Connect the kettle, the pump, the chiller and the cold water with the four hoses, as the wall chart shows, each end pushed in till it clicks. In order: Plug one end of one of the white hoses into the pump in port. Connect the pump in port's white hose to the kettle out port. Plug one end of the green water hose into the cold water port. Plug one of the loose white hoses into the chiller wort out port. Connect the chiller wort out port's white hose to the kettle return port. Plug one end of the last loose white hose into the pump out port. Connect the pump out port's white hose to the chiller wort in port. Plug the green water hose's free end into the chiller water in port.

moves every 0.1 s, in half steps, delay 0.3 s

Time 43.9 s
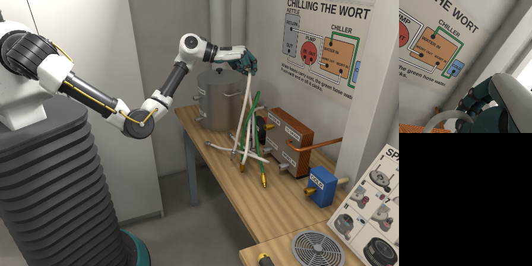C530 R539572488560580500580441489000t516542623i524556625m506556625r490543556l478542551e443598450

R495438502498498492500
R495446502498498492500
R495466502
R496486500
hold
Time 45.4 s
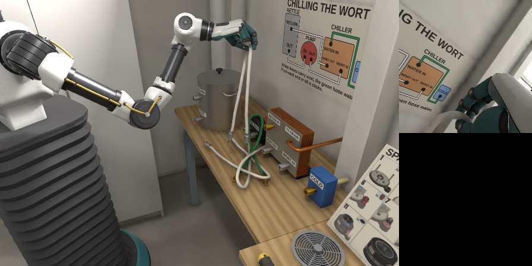C530 R538554488567574501574433493000t516542623i524556625m506556625r490543556l478542551e447593454

hold
hold
hold
hold
hold
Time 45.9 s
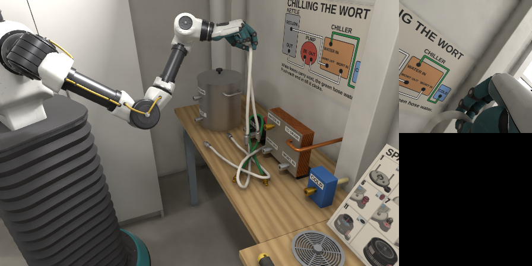C530 R539554488567574501574433493000t516542623i524556625m506556625r490543556l478542551e447593454

hold
hold
hold
hold
hold
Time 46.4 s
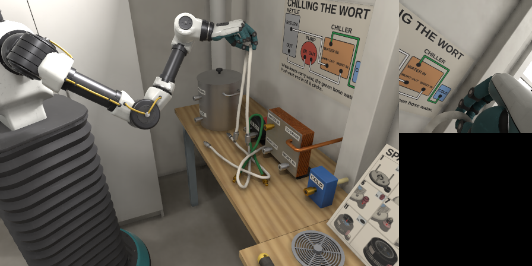C530 R538554488567574501574433493000t516542623i524556625m506556625r490543556l478542551e447593454

hold
hold
hold
hold
hold
